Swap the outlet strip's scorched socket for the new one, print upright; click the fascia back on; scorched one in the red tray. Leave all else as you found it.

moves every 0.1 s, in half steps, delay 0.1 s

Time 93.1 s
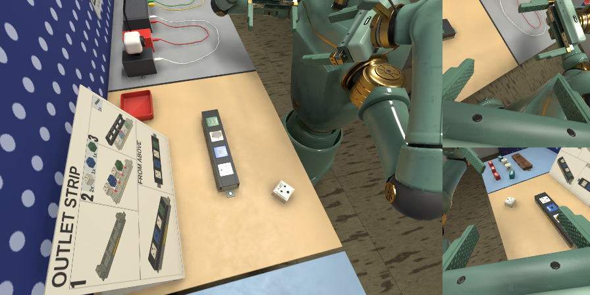C557 R533581400496535407400496503110e499606495 L554572372449554567553459574110e587593284

hold
R498502496 L497504497499502502500
R495508488503498500460 L490510494499504502466
R488518474508494499460 L476522482496510505500
R480530459513490501461 L461534471492516506500
R472540444517486502500 L446548461491522508500
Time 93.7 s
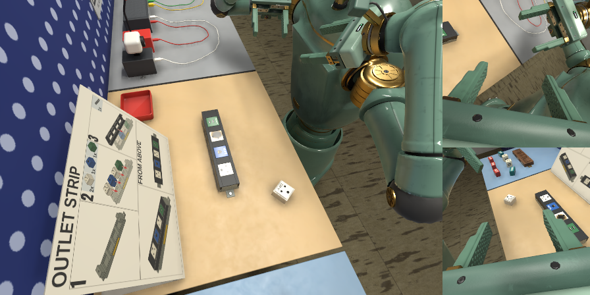C557 R531585394499540408400496499062e499607492 L549576369452554569560463571076e591598283

R464548432521484500500 L436558452488526511500
R461552426524482500500 L431562448487528512500
R461554423523482501500 L431562448487526512500
R463552430523484501500 L428562448487526512500
R467546437520486501500 L428564448487528512500
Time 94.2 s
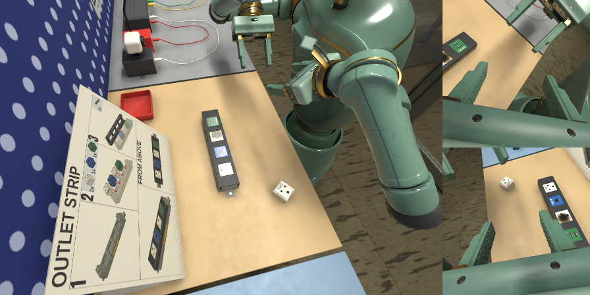C557 R520599375513558420402498482062e498606478 L530593355464558573579477557076e595608283

R473536449516488500500 L428564448487528512500
R477528459513490501500 L428564448487526512500
R484520470510494501500 L428562448487526512500
R490512481506496502500 L430562449485526511500
R495506490 L433562458485524511500
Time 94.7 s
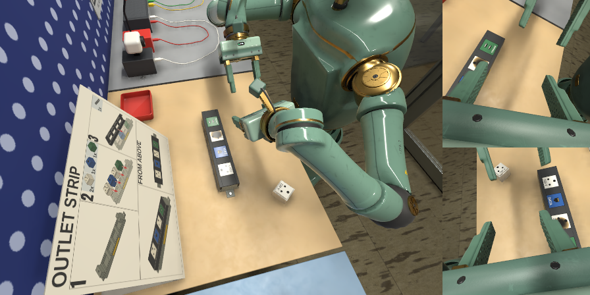C557 R515606365520567428404500474062e498603468 L510613340478564573594492535076e585613286

L438562470488520511500
L448562486491516508500
R502498501500500500500 L458560503492512506500
L468552515493508505500
R502498501 L480542523
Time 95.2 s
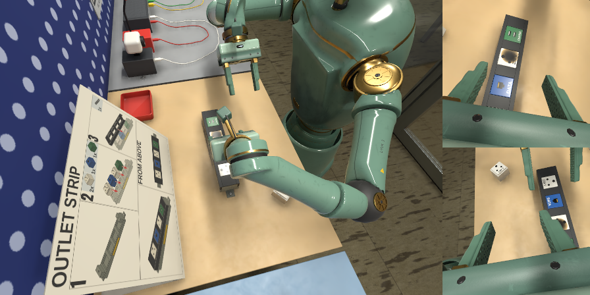C557 R515606365519567428404500474062e498603468 L499628339484568572597499523076e575617290

L490530521
L497520516
L499510510
hold
hold
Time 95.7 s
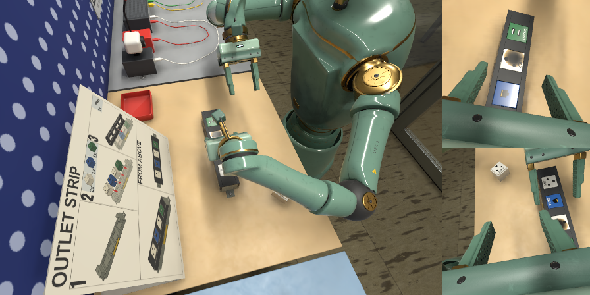C557 R515606365519567428404500474062e498603468 L498633342483568571597500523076e574620291

hold
hold
R502498501
L502498501
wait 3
L499506504
L496516507
L492534515500502500500
L490546518
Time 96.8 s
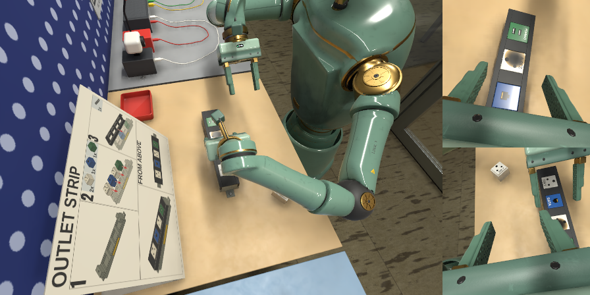C557 R515606365519567428404500474062e498603468 L497637344484568571598500522076e573622292

L492546515
L496542510
L498530506
L500518503
R502498501 L502506501
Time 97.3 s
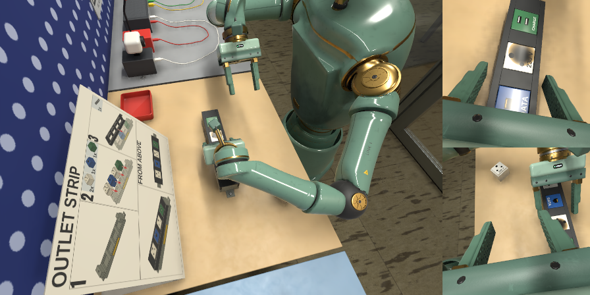C557 R515606365519567428404500474062e498603468 L495647346484568571598500522076e573626293

hold
hold
L500500500500500500460
L500500500500500500460
L502498501502500501460
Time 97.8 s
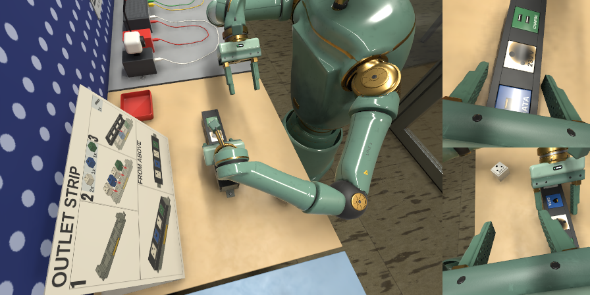C557 R515606365519567428404500474062e498603468 L496647347484568571598500522057e573626293

L500498500500500503490
L500498500499500502490
L500498500500500503490
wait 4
L500494500
L500490500
L500486500
L502478501
L502472501
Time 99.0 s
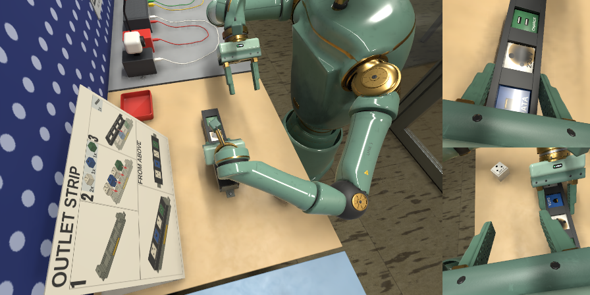C557 R515606365519567428404500474062e498603468 L496645347484568571598501522057e573625293

L500462500
L501450496500498500500
L499446489500496500500
L491454468501490498500
L482466445501482498500
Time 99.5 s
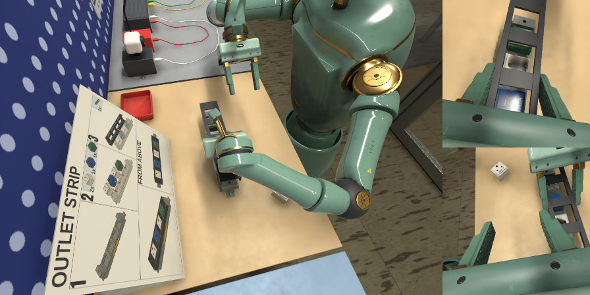C557 R515606365519567428404500474062e498603468 L494632342480568571596500527057e572620292

L473480418500474500500
L466490399500468500500
L465496395500466500500
L466498399499468502500
L472498417499472502500
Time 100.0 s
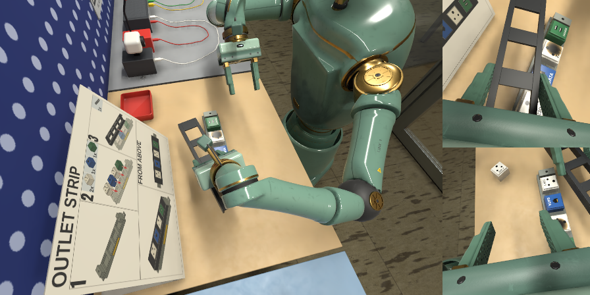C557 R515606365519567428404500474062e498603468 L485631316462568563585500552058e575616290

L479498433499478502500
L486498456500486500500
L493498475500492500500
L496500489
hold
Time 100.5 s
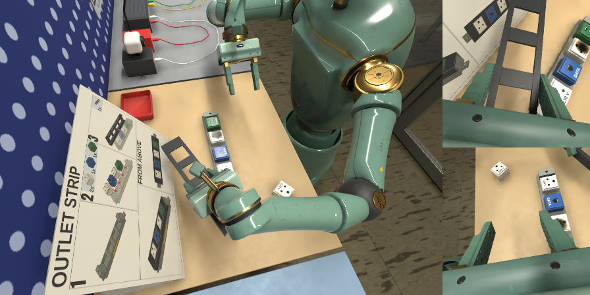C557 R515606365519567428404500474062e498603468 L482631307456568559580500560057e574615289

L502498501500498500500
hold
hold
B500501501
B496506510
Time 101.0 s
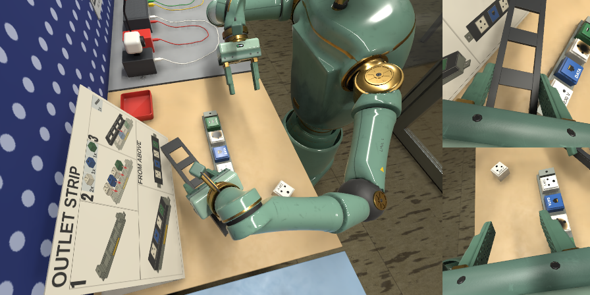C557 R515606365520567428404500473062e498603467 L483631307455568558579500561057e575615289

B489515526
B482523542
B478529552
B477531555
B479529551
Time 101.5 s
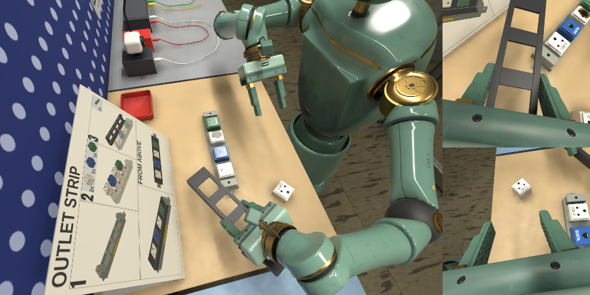C557 R537606340530567432409500459062e505603439 L514631278447568551569500572057e608615274

B483522540
B491513522
hold
hold
hold
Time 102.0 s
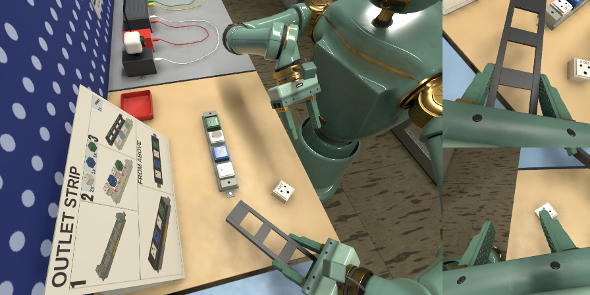C557 R549606329535567435412500453062e510603425 L531631266444568547564500577057e625615269

hold
hold
hold
hold
hold
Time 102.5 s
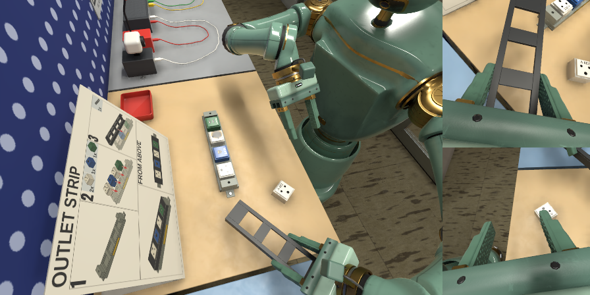C557 R550606329535567434412500453062e510603425 L531631265443568547564500577057e625615269

R500500500
R486510504
R457530510503502503500e488494532
R416556523506506502500e479484561
R376576538506510502500e476482585
R348588558503516500500e479486603
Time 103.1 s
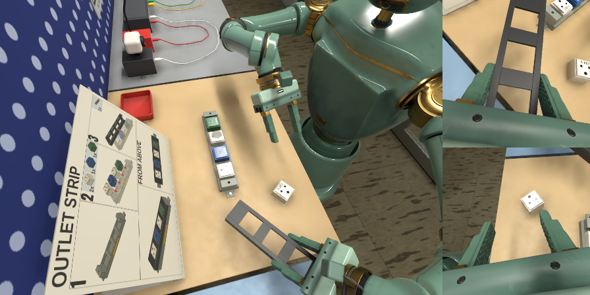C557 R529619335531570435410500457062e507602437 L531631265443568547564500577057e625615269

R332586576501524498500e485484614
R336576588498528499500e493484608
R360560585497526500500e500486591
R404540565499520502500e504492562
R453518536499512502500e502496531
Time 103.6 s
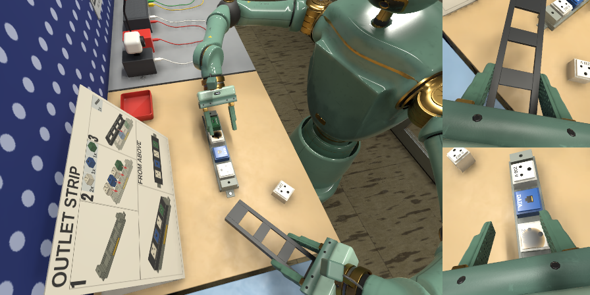C557 R494636354517568429403500477062e505598462 L531631266443568547564500577057e625615269

R488506511
hold
hold
hold
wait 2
R503498500
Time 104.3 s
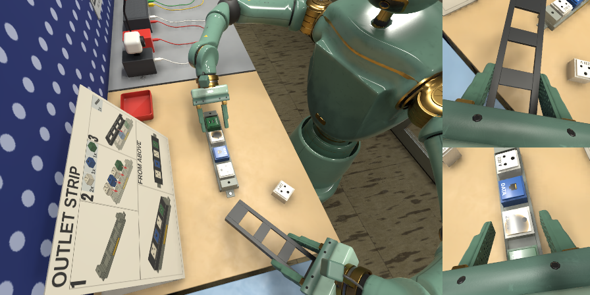C557 R494636354516568429402500478062e505598463 L531631266443568547564500577057e625615269

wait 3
R502504494
R505510488
R506522484
R506530481
R505534483
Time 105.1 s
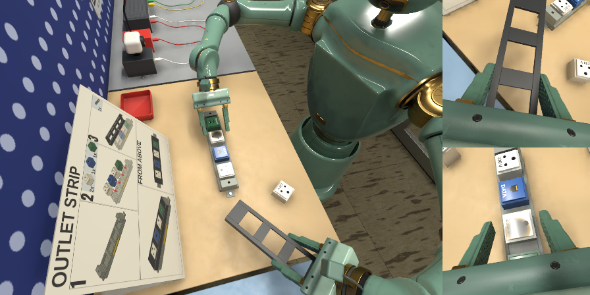C557 R495640352516568429402500478062e505601460 L531631265443568547564500577057e625615269

R504532490
R503524497
R501514498
hold
R502502501
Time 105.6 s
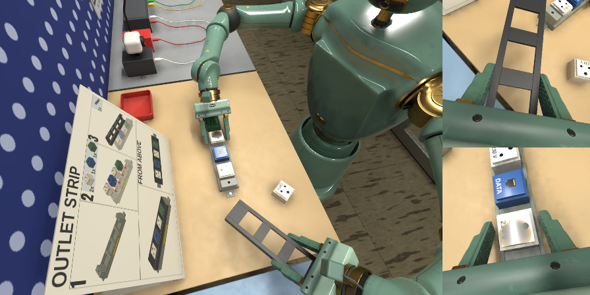C557 R495646349516568429402500478062e505604458 L531631266443568547564500577057e625615269

R502500501500500500460
R502498501500500500460
R502498501500500500490
R502498501500500500490
R502498501500500500490
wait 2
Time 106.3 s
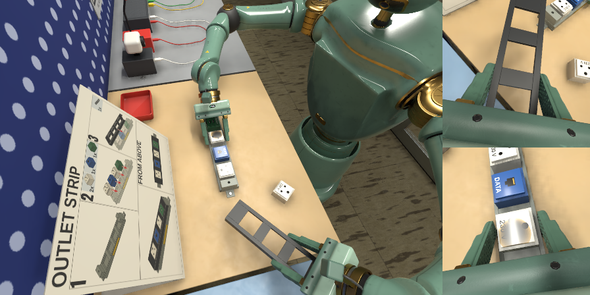C557 R495646349516568429402500478058e505604458 L531631265443568547564500577057e625615269

R502498501500500500510
R502498501500500500505
R502496501
R500492503
R500490506
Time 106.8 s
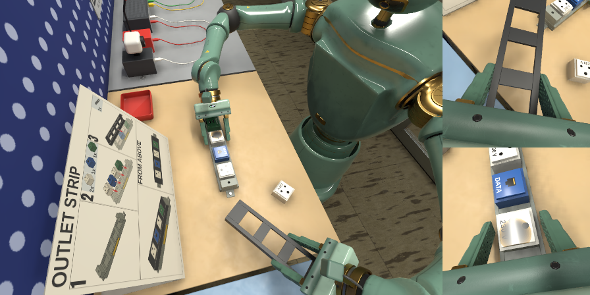C557 R495646350516568429402500478063e505603458 L531631265443568547564500577057e625615269

R499490507
R500492506
hold
hold
R500498500499500502460
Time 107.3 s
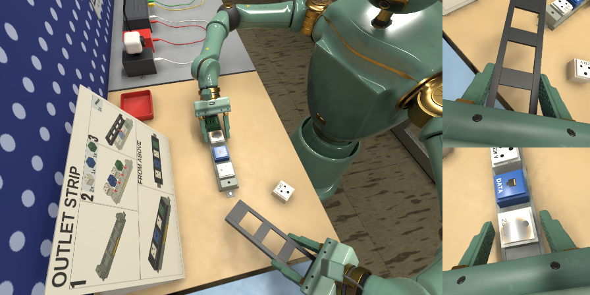C557 R495645350516568428402500478063e505603459 L531631266443568547564500577057e625615269

R500498500499500502460
R502500501500500500460
R502500501500500500490
R502500501500500500490
R502500501500500500490
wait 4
R502492501
R502484501
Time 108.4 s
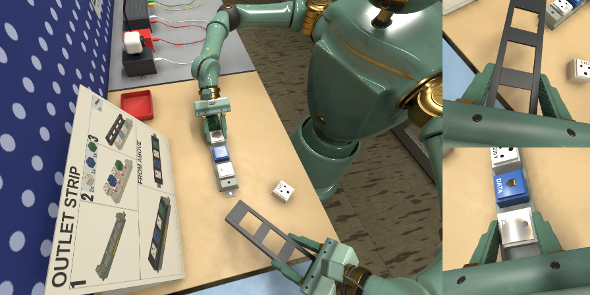C557 R495644351516568428402499478044e505603460 L531631266443568547564500577057e625615269

R500468500
R500454500
R495446503500502500500
R486446509500504500500
R466454518500512500500
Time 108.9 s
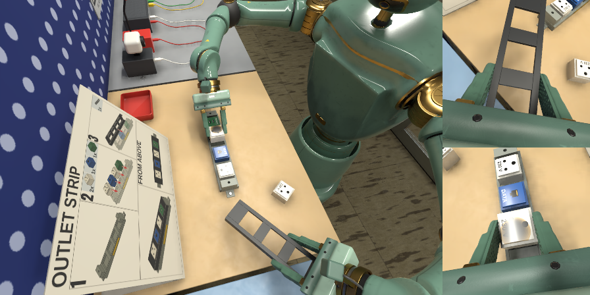C557 R494635351515568428402499479044e505597460 L531631265443568547564500577057e625615269

R445466529500520500500
R421480542500526500500
R404490552500532500500
R397496556500534500500
R395496557500536500500e506490524
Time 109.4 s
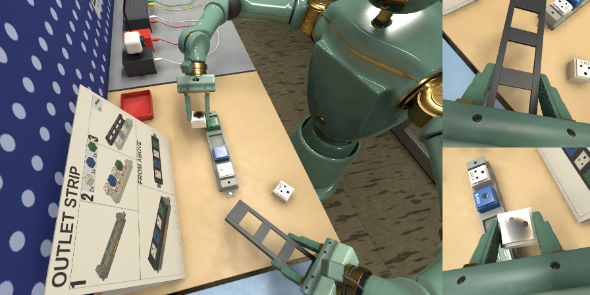C557 R475628361500568427400500501044e506595467 L531631266443568547564500577057e625615269

R395496557502536501500
R397494556500536503500
R395496560500536503500
R395496560500536500500
R396496558500536500500
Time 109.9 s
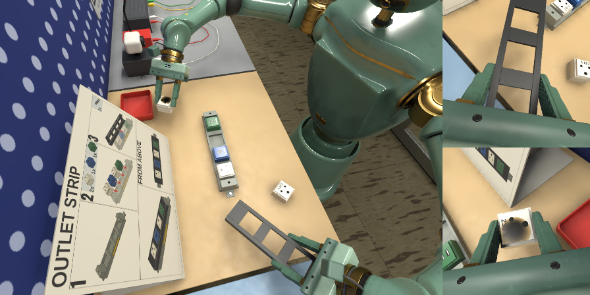C557 R444628378474568431407501536044e507594469 L531631266443568547564500577057e625615269

R399496555500536503500
R411504547500532503500
R425512538502526501500
R444518525502518501500
R463522512502512501500
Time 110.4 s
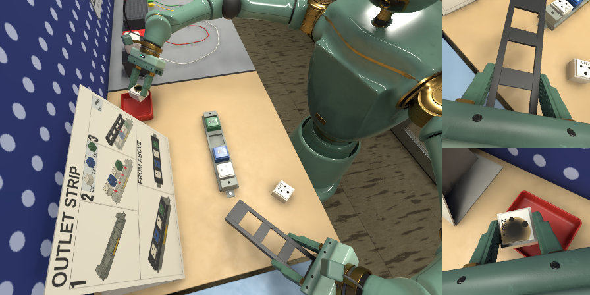C557 R422630390458568440418500558044e506595463 L531631266443568547564500577057e625615269

R479518503
R491514498499502502500
hold
hold
hold
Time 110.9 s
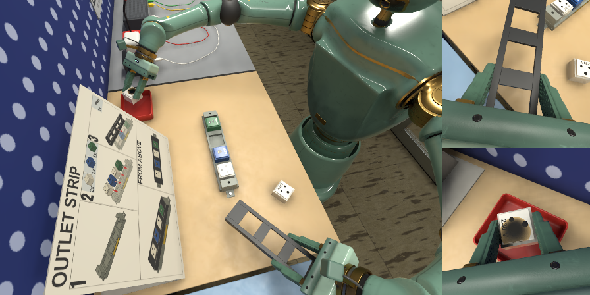C557 R419634390456568441420500560044e505597460 L531631266443568547564500577057e625615269

hold
R500506500
R500516500
R500530497500502500500
R500540497
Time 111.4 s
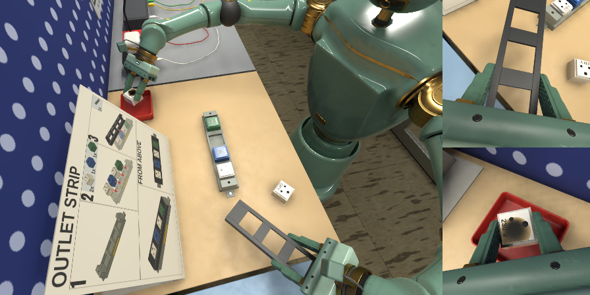C557 R419637389456568441420500560044e505599459 L531631266443568547564500577057e625615269

R500542497
R500532500
R500522500
R502512501500500500513
R503506500
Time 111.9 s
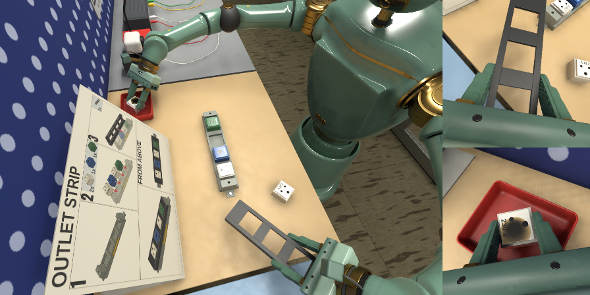C557 R419645389456568442421500561055e505603458 L531631266443568547564500577057e625615269

hold
hold
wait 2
R502490501
R502480501
R503462503
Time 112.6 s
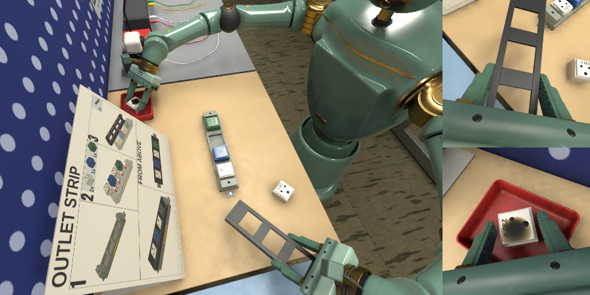C557 R419643389456568442421500561057e505602458 L531631266443568547564500577057e625615269

R506450500500498500513
R517444493502494501500
R533448481502488501500
R556462464501480498500
R577478448500472497500
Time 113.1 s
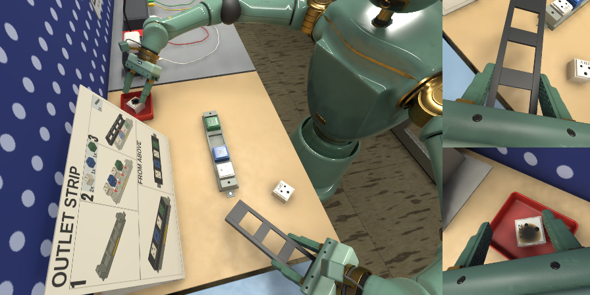C557 R428631383462569438414500552070e506596461 L531631266443568547564500577057e625615269

R594490438500466500500
R600492434500464500500
R603494431500462500500
R604496429498460499500e498496487
R604498429500460497500
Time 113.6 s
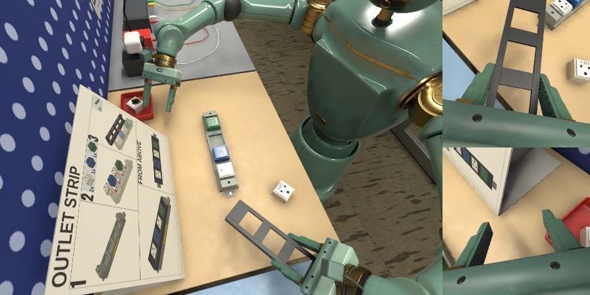C557 R454630365484569429402499521070e506595463 L531631266444568547564500577057e625615269

R604496429501462498500
R605496432500462500500
R605498435498462499500
R605498435498462499500
R603496434500462500500
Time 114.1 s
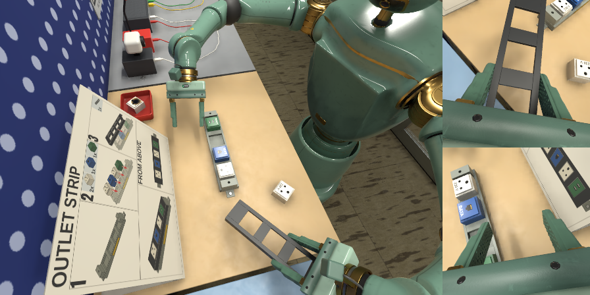C557 R478630349507569428401499490070e505595454 L531631266444568547564500577057e625615269

R603494434500462500500
R603496434501462498500
R601498437501462498500
R602496438500462500500
R602496438500462500500
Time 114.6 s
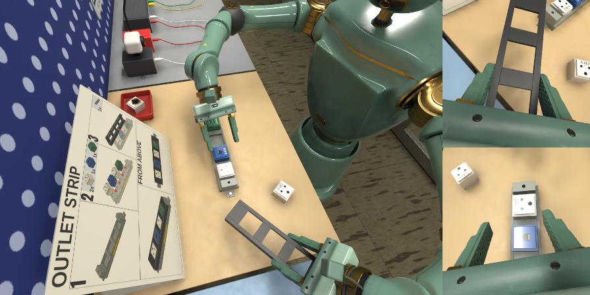C557 R508629330534570437412500453070e507595436 L531631266444568547564500577057e625615269

R602496438500462500500
R598498440500464500500
R594500441500466500500
R587508446500472500500
R579516452500476500500
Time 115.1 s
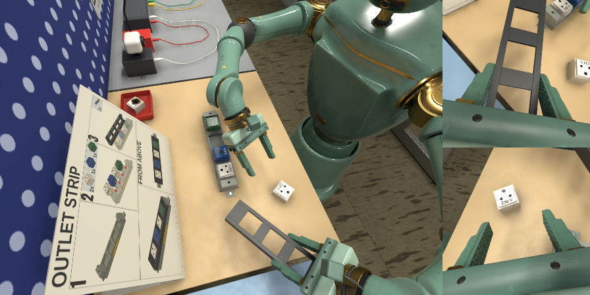C557 R531629315550570449429500430070e516596414 L531631265444568547564500577057e625615269

R560520462500484500500
R543518472498490499500
R529514482497494500500
R515512492
R505506497
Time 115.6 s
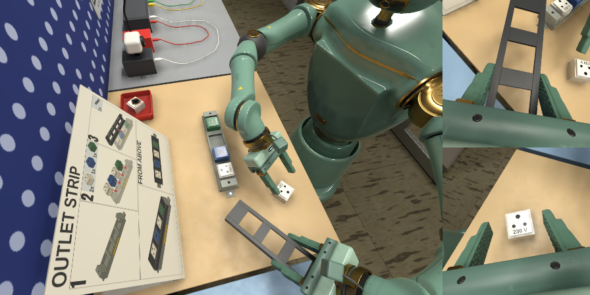C557 R541635308555569454436500423070e522599405 L531631265443568547564500577057e625615269

hold
hold
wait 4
R499498502
hold
hold
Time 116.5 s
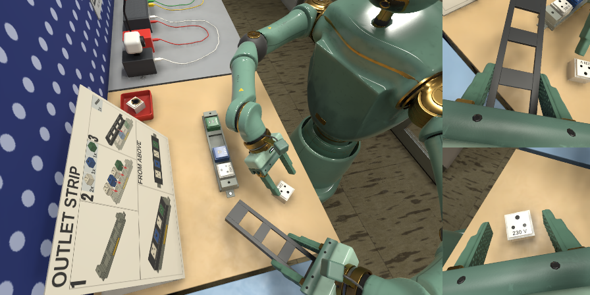C557 R541635308555569454436500423070e522599405 L531631265443568547564500577057e625615269

R502500501
hold
R506506500
R508512497
R512524492
R514534491
R514540493
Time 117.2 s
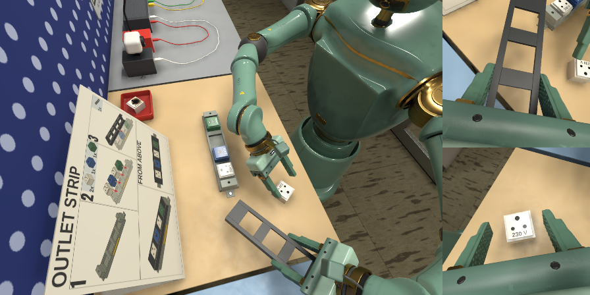C557 R543640306555569454436500423070e524602403 L531631265443568547564500577057e625615269

R508536497502500501500
R506526500
R503514500
R500506500
hold
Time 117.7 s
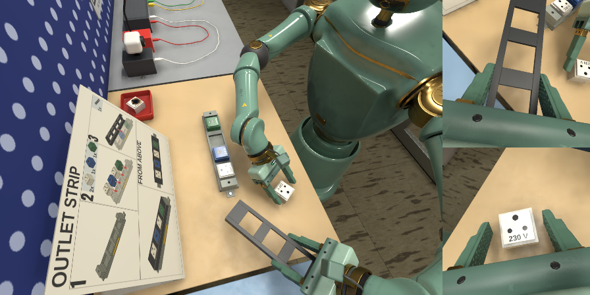C557 R544646306555570454436500423070e525605402 L531631265443568547564500577057e625615269

hold
R502498501500500500460
R502498501500500500460
R502498501500500500460
R502498501500500500460
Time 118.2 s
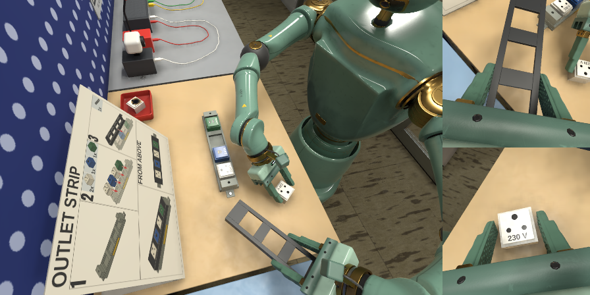C557 R544646306555570454436500423044e525605402 L531631265443568547564500577057e625615269

R502498501500500500490
R502498501500500500490
R500498500500500500490
hold
R502498501
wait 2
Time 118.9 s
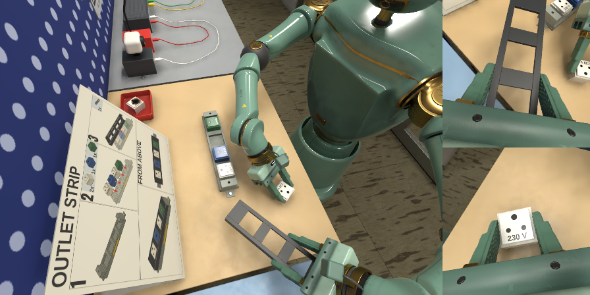C557 R544646306555570454436500423044e525605402 L531631265443568547564500577057e625615269

hold
R500490500
R500480500
R502464501
R502448501500502500500
R497442503500506500500
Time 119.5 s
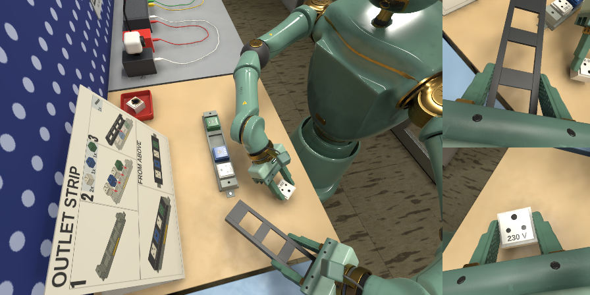C557 R544641306555570454436500423044e524601402 L531631265443568547564500577057e625615269

R493442508498508499500
R488452511498516499500
R483466514500522500500
R477482517500530500500
R473492522500534500500e467482553
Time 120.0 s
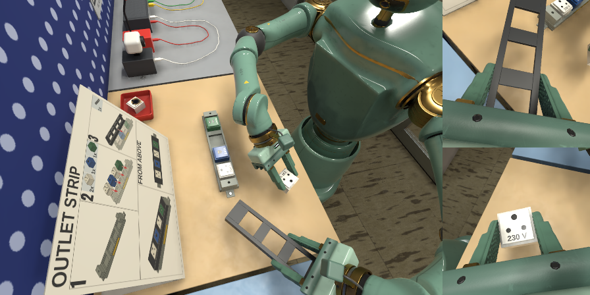C557 R541629308548570447425500434044e518595410 L531631265443568547564500577057e625615269

R470496525500538500500
R469498523500538500500
R469498523500538500500
R468498525500538500500
R468498528500540500500
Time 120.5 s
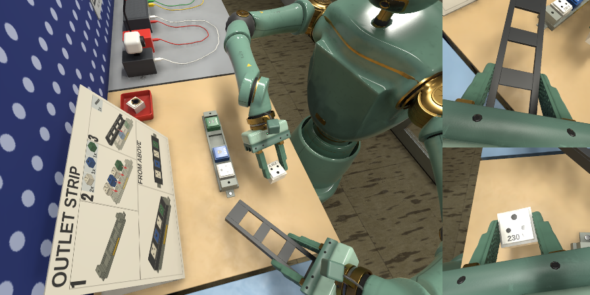C557 R532628314524570433406500466044e512589423 L531631265443568547564500577057e625615269

R468498528500540500500
R469498526500538500500
R468498525500538500500
R466498526500540500500
R468498528500540500500
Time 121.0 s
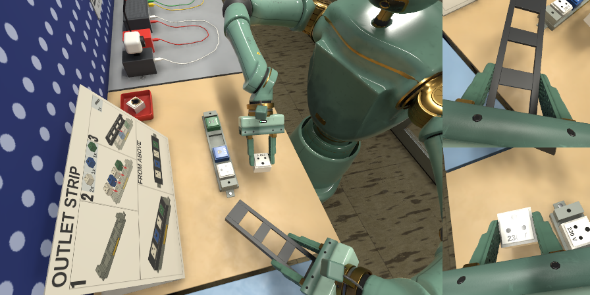C557 R524628321502569428400500498044e511580431 L531631265443568547564500577057e625615269

R469498529502540501500
R468496530502540501500
R468498530500540500500
R468498530500540500500
R468498530500540500500
